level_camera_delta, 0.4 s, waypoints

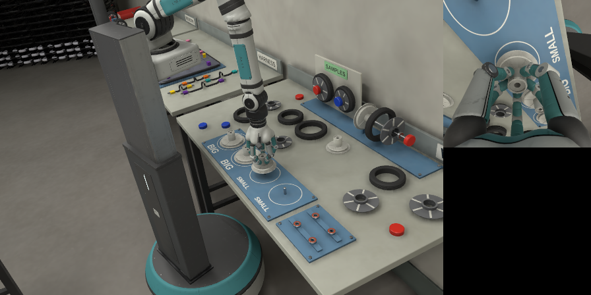R 13 873 1284, 0 100 0, -51 0 86, 27, tips 0 -22 146, 21 -7 146, 13 18 146, -12 17 145, -20 -6 146. Base. Camera 957, -9 53 85, 99 17 0

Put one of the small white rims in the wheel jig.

R500500502500500500486t500519490i477510485m486475483r514481487l525505485 B500500500
